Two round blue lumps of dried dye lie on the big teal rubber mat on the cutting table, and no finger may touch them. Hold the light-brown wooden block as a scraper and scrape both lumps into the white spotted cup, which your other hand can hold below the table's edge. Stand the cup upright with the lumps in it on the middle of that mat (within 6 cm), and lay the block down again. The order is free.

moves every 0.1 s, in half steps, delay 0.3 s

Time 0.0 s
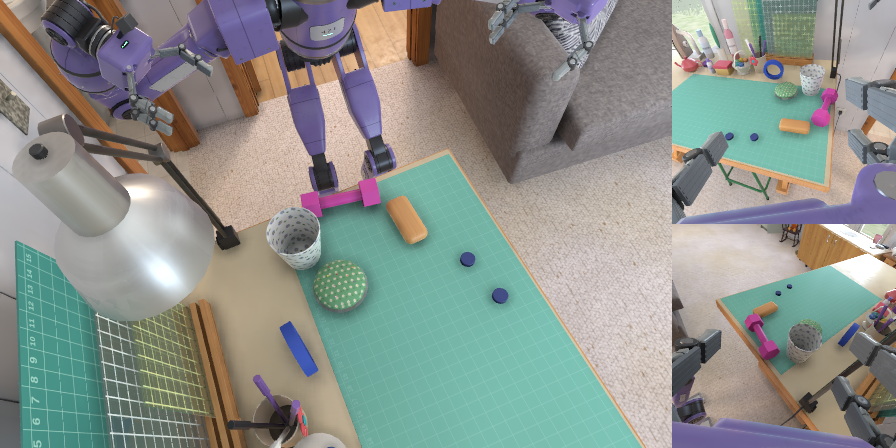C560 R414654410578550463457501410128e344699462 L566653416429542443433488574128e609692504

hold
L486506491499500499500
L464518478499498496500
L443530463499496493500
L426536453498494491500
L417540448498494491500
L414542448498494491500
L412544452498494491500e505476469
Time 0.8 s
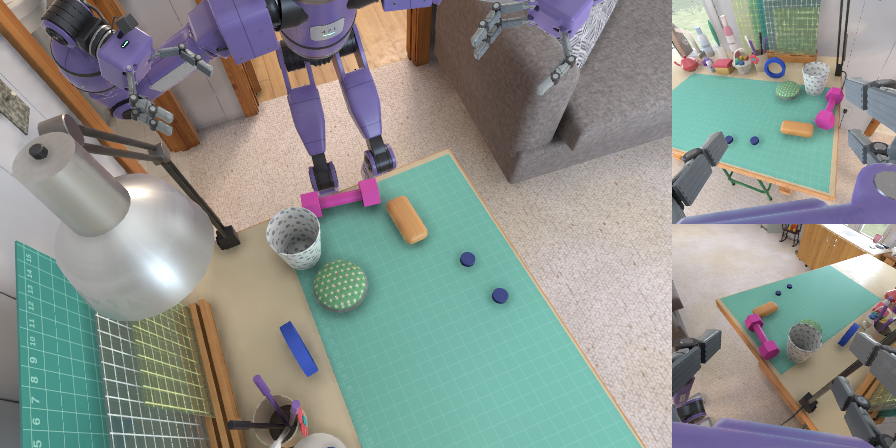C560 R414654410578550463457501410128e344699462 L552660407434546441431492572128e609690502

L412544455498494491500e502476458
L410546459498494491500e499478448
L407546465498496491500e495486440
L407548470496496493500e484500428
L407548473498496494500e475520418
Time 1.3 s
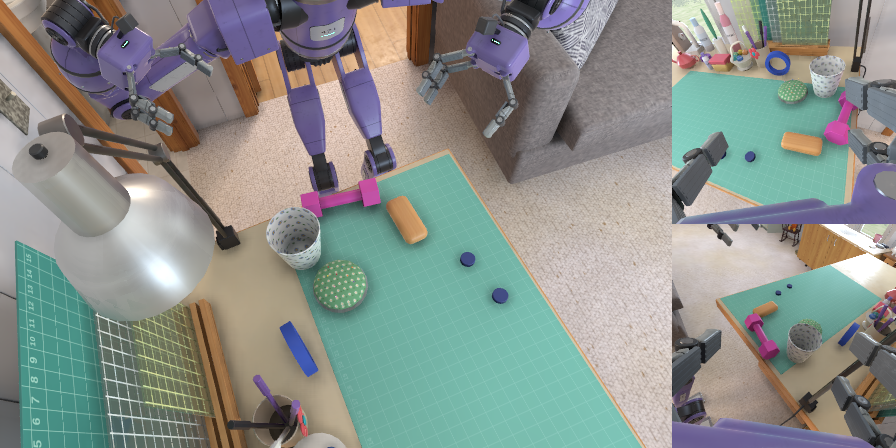C560 R414654410578550463457501410128e344699462 L531671395441550437427499568128e610683492

L406550476499496496500
L403550479498496494500
L403550482498498494500
L403550484499498496500
L403552487499496496500
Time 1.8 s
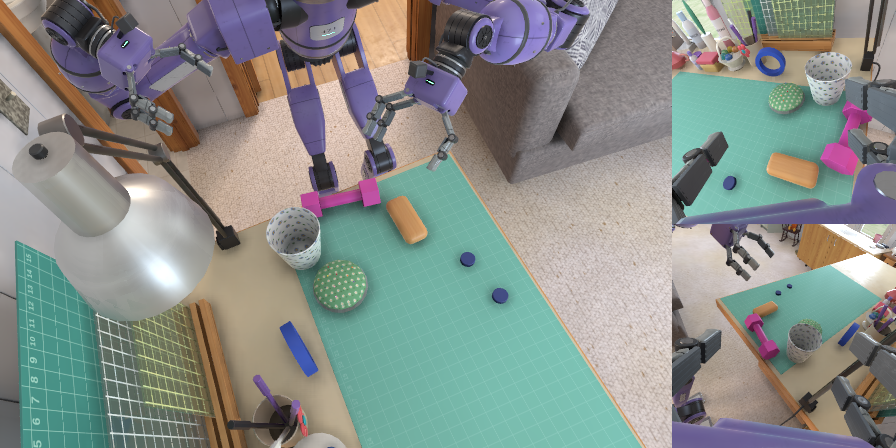C560 R414654410578550463457501410128e344699462 L502686387447553434424505565128e602689469

L403552487499496496500
L403552487499498496500
L403552487500498494500
L413546489499498496500e421534450
L430538490499498496500
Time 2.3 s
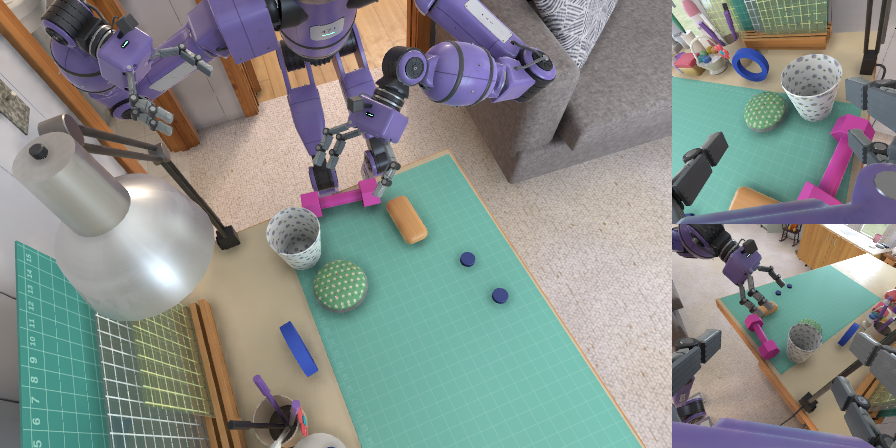C560 R414654410578550463457501410128e344699462 L479698384451554432423509563128e581704447

L456526496
L482510498
L497502500
hold
hold
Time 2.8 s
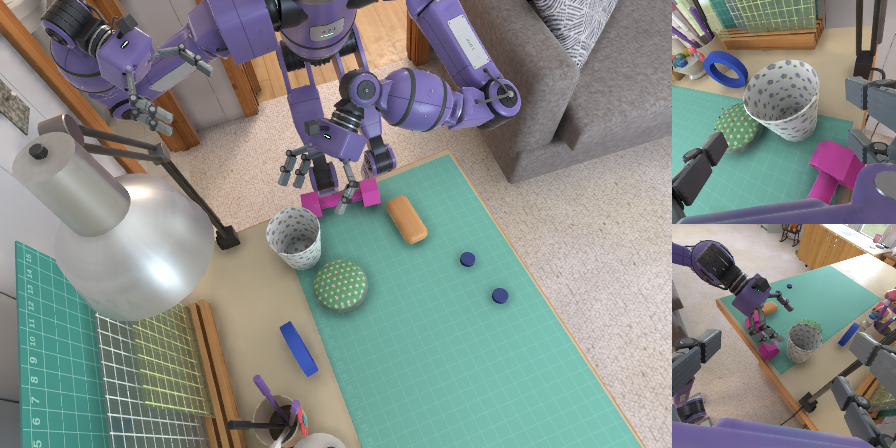C560 R414654410578550463457501410128e344699462 L464707381453556431422512562128e567710439

L495508491
L487518479
L478528469
L470538460
L466544456
L464542454500498503500
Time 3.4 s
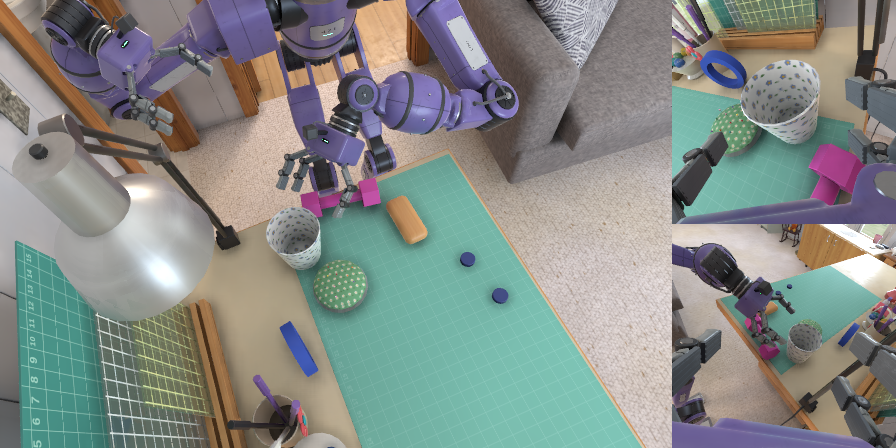C560 R414654410578550463457501410128e344699462 L462709378453556431422511562128e564711438

L468536458
L476528467
L482522473
L483520475
L488514481
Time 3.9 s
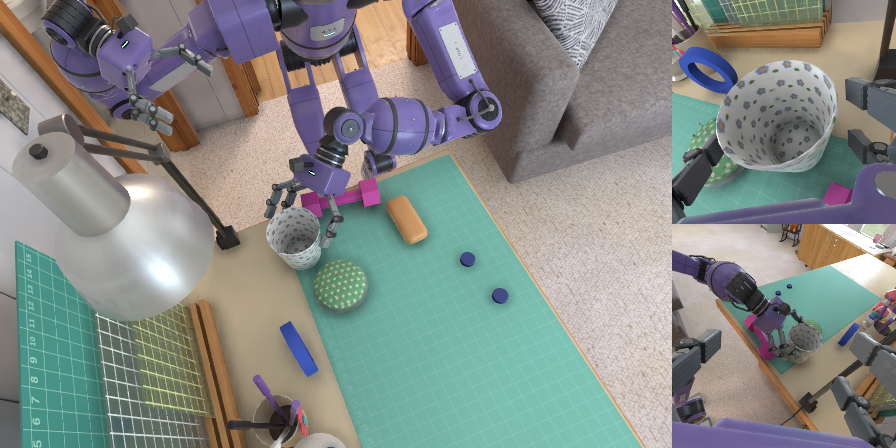C560 R414654410578550463457501410128e344699462 L453720367453556431422510561128e555715437

L496506493
hold
L500500503500500500460
L500500500500500500460
L499500499500500500460
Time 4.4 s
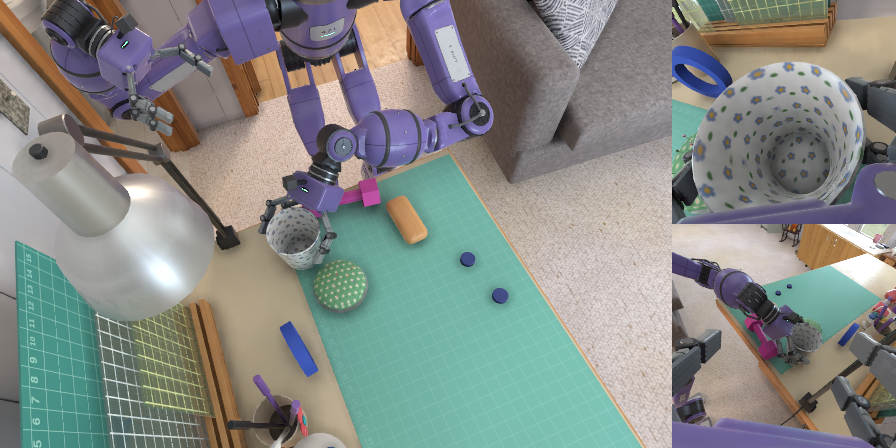C560 R414654410578550463457501410128e344699462 L450724362453555431422510561128e553716436

L500500500500500500460
L500500500500500500471
hold
hold
L500500500
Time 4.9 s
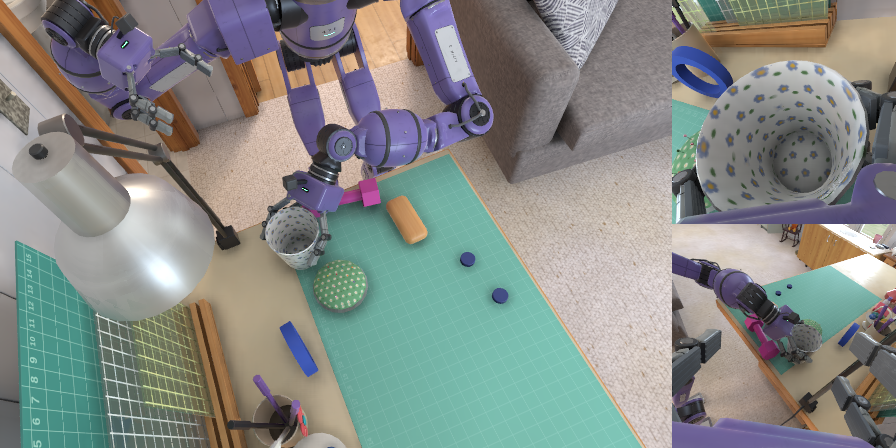C560 R414654410578550463457501410128e344699462 L450724362453555431422511561105e553716436

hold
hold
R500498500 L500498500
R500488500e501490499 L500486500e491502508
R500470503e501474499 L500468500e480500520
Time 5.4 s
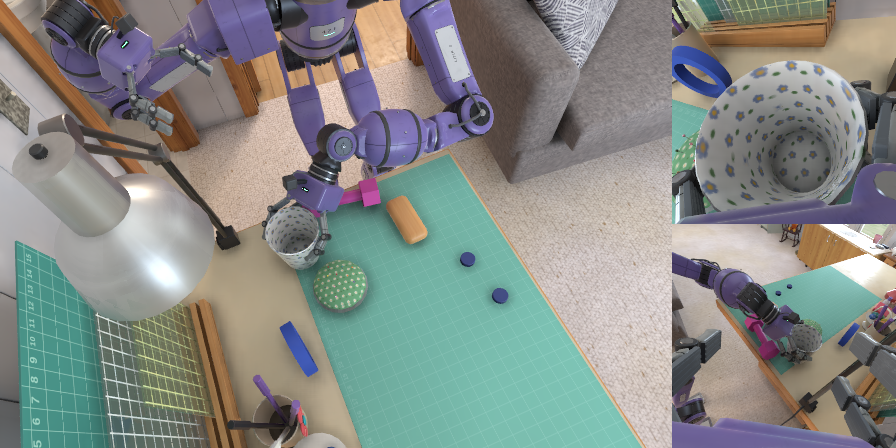C560 R414654410578550463457501410128e344699462 L450724362453556431422510562104e553716436

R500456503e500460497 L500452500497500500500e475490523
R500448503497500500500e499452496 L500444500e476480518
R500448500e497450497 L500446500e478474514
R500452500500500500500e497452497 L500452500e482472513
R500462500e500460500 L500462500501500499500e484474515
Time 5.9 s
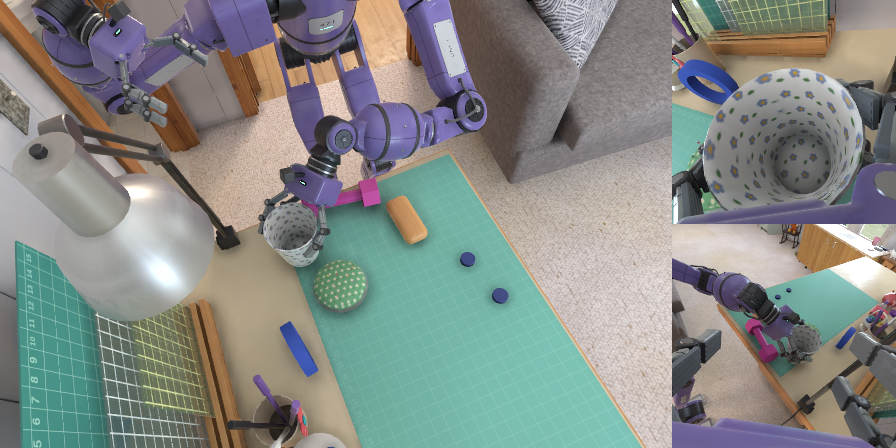C560 R414645410578549462457500410128e344691461 L450714362453555431422511562109e548714440

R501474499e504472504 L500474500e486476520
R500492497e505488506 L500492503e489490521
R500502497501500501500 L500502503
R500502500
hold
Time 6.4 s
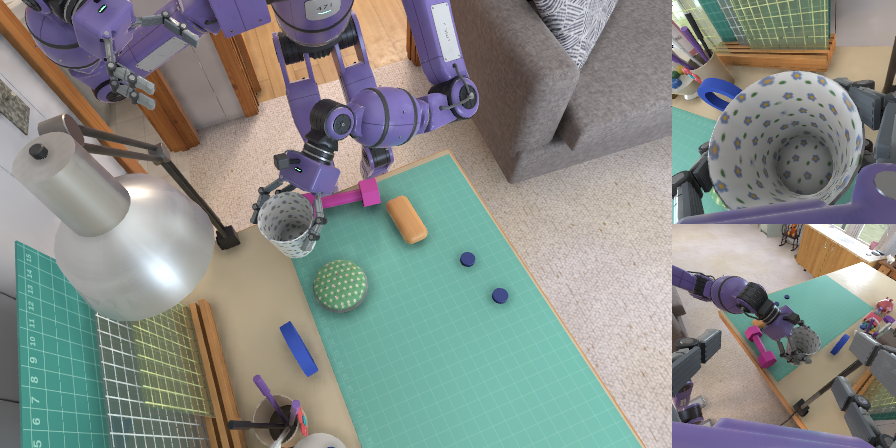C560 R414636410578549463457500410128e344682462 L450705362453555431422511562110e544708444

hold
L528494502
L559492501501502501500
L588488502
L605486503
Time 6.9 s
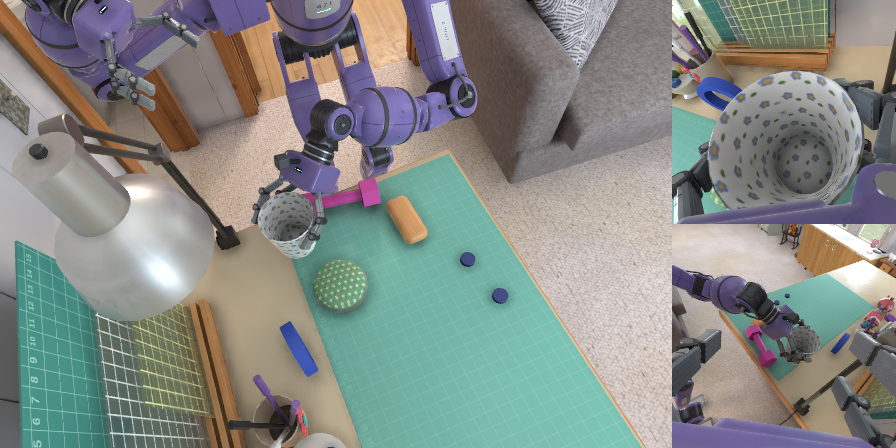C560 R414637409578550463457501410128e344682462 L452706363454555431422511561108e546708445

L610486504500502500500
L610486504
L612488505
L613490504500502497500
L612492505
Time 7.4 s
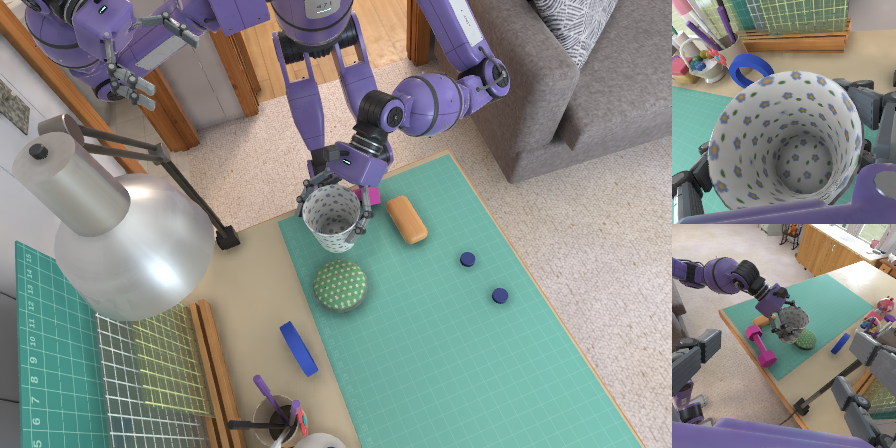C560 R414637409578550463457501410128e344682462 L482702364452555432423510563108e567704455

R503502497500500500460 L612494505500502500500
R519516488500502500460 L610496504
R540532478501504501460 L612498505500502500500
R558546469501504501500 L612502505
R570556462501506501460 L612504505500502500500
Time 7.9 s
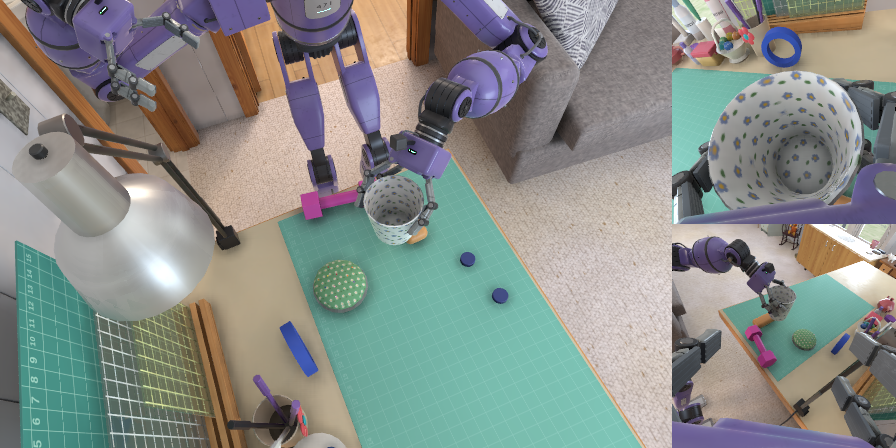C560 R416638408578550463456501410128e344682462 L510701365451555433424511565108e588696470

R576562456501506501472 L612506505
R578562458501506501500 L610508506501502499500
R578562458501506501500 L610510506
R576562459501508501500 L611512508
R576562459503508503500 L611514508500502500500
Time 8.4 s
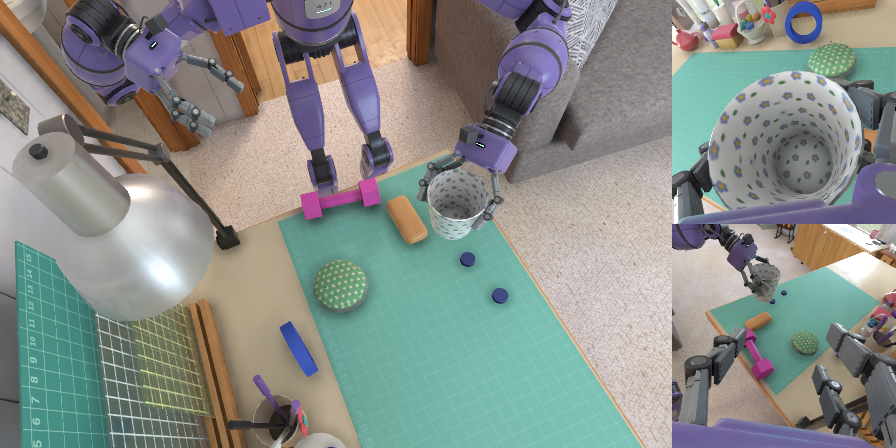C560 R435653398575552460453502412078e346684459 L540702367449555434426510566108e599687485

R577562461503510503500 L609514508
R579564462503512503500e516482443 L610512506499502499500
R578564468503512503500e529490434 L609516508
R580562472504514504500e541498423 L602532506
R581564474507516505500e559516416 L588552505501500499500
